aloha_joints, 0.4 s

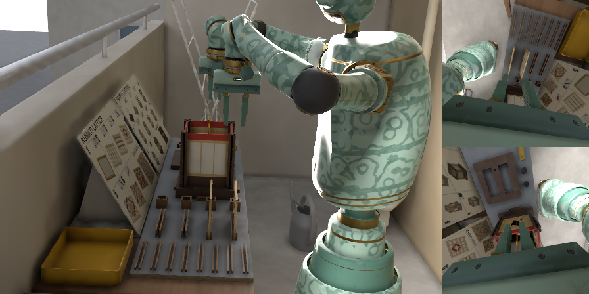R joints 112 38 -90 107 -118 116 118, 469 -154 1046, 1 0 -100, -100 -4 -1, 17. L joints 112 62 -81 122 153 -130 22, 401 271 1079, 1 -1 -100, 100 4 1, 30. Torso joints 287. Base. Camera 397 1537 1415, 3 -95 -31, -100 -4 4
[1.957, 1.086, -1.406, 2.128, 2.678, -2.276, 0.375, 0.28, 1.957, 0.662, -1.569, 1.860, -2.055, 2.026, 2.064, 0.16, 0.287, 0.000, 0.000, 0.000]

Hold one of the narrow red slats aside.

[1.957, 1.086, -1.405, 2.128, 2.678, -2.276, 0.375, 0.28, 1.910, 0.435, -1.495, 1.909, -2.059, 2.032, 2.343, 0.16, 0.287, 0.000, 0.000, 0.000]
